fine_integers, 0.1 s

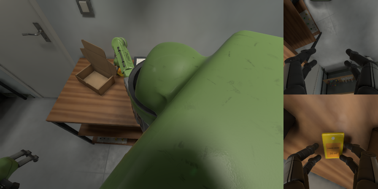R 522 -595 822, 19 -6 -98, 31 95 0, 68, tips 18 -39 147, 18 45 147, -18 32 145, -18 -35 147. L 501 149 932, 26 0 -97, 2 100 1, 78, tips 18 47 146, 18 -47 146, -18 -47 146, -18 47 146. Base. Head -63 56. Camera 63 -65 1482, 25 -50 -83, -89 -45 0
52184,-59547,82212,4596,29049,-453,6761,1832,-3887,14694,1842,4474,14661,-1842,3179,14513,-1842,-3538,14668,50097,14859,93160,325,28821,36,7836,1798,4735,14640,1842,-4700,14650,-1842,-4691,14649,-1842,4727,14634,0,0,0,-11062,9797

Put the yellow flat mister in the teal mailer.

52207,-59455,81562,4796,30221,-237,6718,1832,-4045,14693,1842,4242,14661,-1842,4875,14611,-1842,-3934,14675,50162,14831,93127,325,28828,22,7887,1801,4756,14641,1842,-4734,14650,-1842,-4725,14648,-1842,4758,14634,11,7,0,-11054,9797
